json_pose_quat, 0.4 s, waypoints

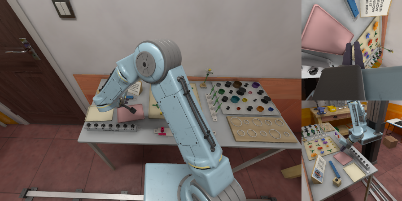R 487 336 108, 60 -26 -76, 71 -26 65, 6. Base. Camera 16 186 697, 63 1 -77, 2 -100 0
{"arm": {"position": [0.487, 0.336, 0.108], "rotation": [0.296, 0.773, 0.530, 0.186], "gripper": 0.006}, "base": [0.000, 0.000, 0.000]}

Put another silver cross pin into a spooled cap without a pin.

{"arm": {"position": [0.551, 0.353, 0.105], "rotation": [0.114, 0.953, 0.236, 0.153], "gripper": 0.008}}
